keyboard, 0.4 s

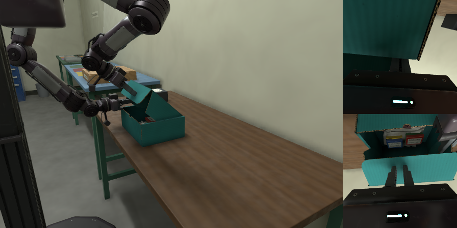R -164 236 961, 63 69 36, -49 0 87, 15. L -192 312 1109, 84 -3 53, -53 6 84, 3. Base. Camera 446, 0 33 94, 100 0 0

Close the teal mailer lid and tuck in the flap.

R> d6 f4 w3 i1 l2 L> z2
